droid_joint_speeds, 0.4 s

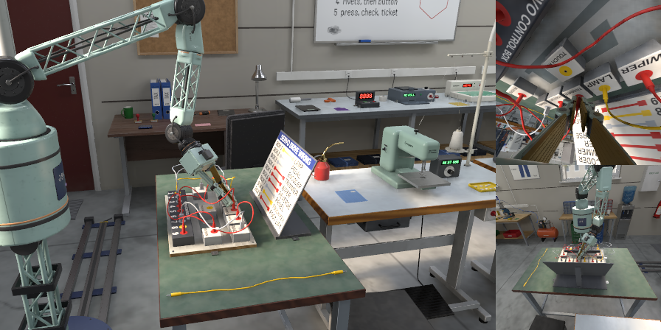R joints -18 66 125 55 -52 12, 732 -4 887, 50 -52 -70, 71 70 -1, 10. Torso joints 346. Base. Camera 489 -1459 1556, 20 92 -34, 98 -21 0

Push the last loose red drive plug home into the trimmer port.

[0.00, 0.04, -0.02, -0.01, -0.01, 0.01, 1.00, -0.001, 0.000, 0.000, 0.000]
